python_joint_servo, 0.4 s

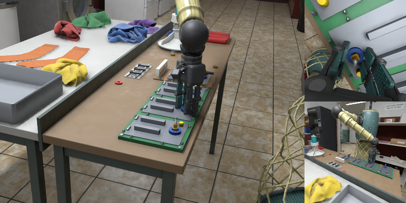R joints 92 30 56 108 -99 -58 65, 638 -65 34, -1 0 -100, 25 -97 0, 34. Torso joints 780. Camera 1073 864 515, -29 -86 -42, -95 30 5
arm.servo_j([1.608, 0.526, 0.972, 1.889, -1.731, -1.011, 1.142])
arm.gripper.move(0.034)
torso.move(0.780)

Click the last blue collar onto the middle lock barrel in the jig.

arm.servo_j([1.612, 0.528, 0.973, 1.892, -1.728, -1.013, 1.141])
arm.gripper.move(0.001)
